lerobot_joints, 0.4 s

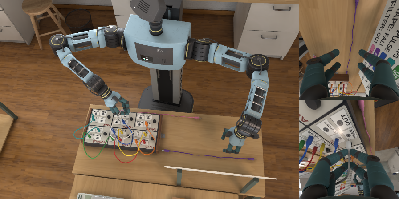R joints 101 67 -102 130 102 -47 -104, 408 -87 117, 18 61 -77, -95 30 2, 1, tips 19 -9 130, 19 8 131, -19 6 131, -19 -6 131. L joints 129 75 -124 85 -69 89 21, 474 436 146, 7 -21 -97, 97 23 2, 44, tips 19 30 131, 19 -30 131, -19 -30 131, -19 30 131. Torso joints 646. Base. Camera 962 290 1383, -45 -19 -87, -26 96 -8
{"right_j1.pos": 101.4, "right_j2.pos": 67.5, "right_j3.pos": -101.6, "right_j4.pos": 130.2, "right_j5.pos": 102.5, "right_j6.pos": -47.5, "right_j7.pos": -103.9, "right_grip.pos": 1, "right_thumb_x.pos": 18.7, "right_thumb_y.pos": -9.0, "right_thumb_z.pos": 130.5, "right_index_x.pos": 18.6, "right_index_y.pos": 8.5, "right_index_z.pos": 131.1, "right_middle_x.pos": -18.6, "right_middle_y.pos": 5.7, "right_middle_z.pos": 130.7, "right_ring_x.pos": -18.6, "right_ring_y.pos": -5.5, "right_ring_z.pos": 130.7, "left_j1.pos": 129.1, "left_j2.pos": 75.1, "left_j3.pos": -123.9, "left_j4.pos": 85.1, "left_j5.pos": -69.4, "left_j6.pos": 89.0, "left_j7.pos": 20.8, "left_grip.pos": 39, "left_thumb_x.pos": 18.6, "left_thumb_y.pos": 29.9, "left_thumb_z.pos": 131.1, "left_index_x.pos": 18.6, "left_index_y.pos": -30.2, "left_index_z.pos": 131.2, "left_middle_x.pos": -18.6, "left_middle_y.pos": -29.9, "left_middle_z.pos": 131.4, "left_ring_x.pos": -18.6, "left_ring_y.pos": 30.1, "left_ring_z.pos": 130.8, "t1.pos": 646.0, "forward.pos": 0.0, "left.pos": 0.0, "turn_left.pos": 0.0}

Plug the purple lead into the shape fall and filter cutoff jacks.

{"right_j1.pos": 101.5, "right_j2.pos": 67.4, "right_j3.pos": -101.6, "right_j4.pos": 130.2, "right_j5.pos": 102.5, "right_j6.pos": -47.5, "right_j7.pos": -103.9, "right_grip.pos": 0, "right_thumb_x.pos": 18.6, "right_thumb_y.pos": -0.4, "right_thumb_z.pos": 126.7, "right_index_x.pos": 18.6, "right_index_y.pos": -5.6, "right_index_z.pos": 124.4, "right_middle_x.pos": -18.6, "right_middle_y.pos": -7.0, "right_middle_z.pos": 124.7, "right_ring_x.pos": -18.6, "right_ring_y.pos": 7.1, "right_ring_z.pos": 124.7, "left_j1.pos": 119.5, "left_j2.pos": 71.5, "left_j3.pos": -124.9, "left_j4.pos": 64.2, "left_j5.pos": -71.4, "left_j6.pos": 87.9, "left_j7.pos": -3.0, "left_grip.pos": 39, "left_thumb_x.pos": 18.6, "left_thumb_y.pos": 30.5, "left_thumb_z.pos": 131.6, "left_index_x.pos": 18.6, "left_index_y.pos": -30.3, "left_index_z.pos": 131.1, "left_middle_x.pos": -18.6, "left_middle_y.pos": -30.2, "left_middle_z.pos": 131.5, "left_ring_x.pos": -18.6, "left_ring_y.pos": 30.2, "left_ring_z.pos": 131.2, "t1.pos": 645.9, "forward.pos": 0.0, "left.pos": 0.1, "turn_left.pos": 0.0}
